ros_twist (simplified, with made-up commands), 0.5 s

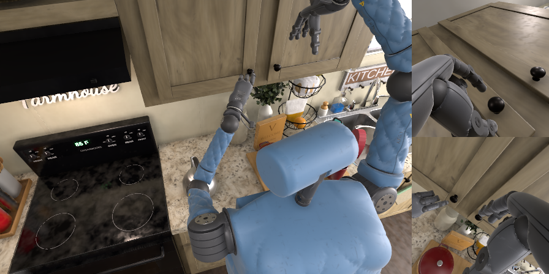R 398 -170 857, 0 0 -100, 100 -1 0, 96, tips 17 -13 122, 29 106 124, 6 107 125, -18 107 121. L 574 -66 638, 89 -44 -13, 1 31 -95, 29, tips 17 -15 124, 26 -78 125, 6 -44 75, -13 -40 67. Camera -242 294 1176, 70 -14 -70, -25 -97 -5

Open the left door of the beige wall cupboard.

right_twist: {linear: {x: 0.000, y: 0.000, z: 0.000}, angular: {x: 0.00, y: 0.00, z: 0.00}}
right_gripper: {position: 0.096}
right_thumb: {thumb_x: 0.000, thumb_y: 0.000, thumb_z: 0.000}
right_index: {index_x: 0.000, index_y: 0.000, index_z: 0.000}
right_middle: {middle_x: 0.000, middle_y: 0.000, middle_z: 0.000}
right_ring: {ring_x: 0.000, ring_y: 0.000, ring_z: 0.000}
left_twist: {linear: {x: 0.003, y: -0.055, z: 0.022}, angular: {x: 0.04, y: -0.16, z: 0.04}}
left_gripper: {position: 0.029}
left_thumb: {thumb_x: 0.000, thumb_y: 0.000, thumb_z: 0.000}
left_index: {index_x: 0.000, index_y: 0.000, index_z: 0.000}
left_middle: {middle_x: 0.000, middle_y: 0.000, middle_z: 0.000}
left_ring: {ring_x: 0.000, ring_y: 0.000, ring_z: 0.000}
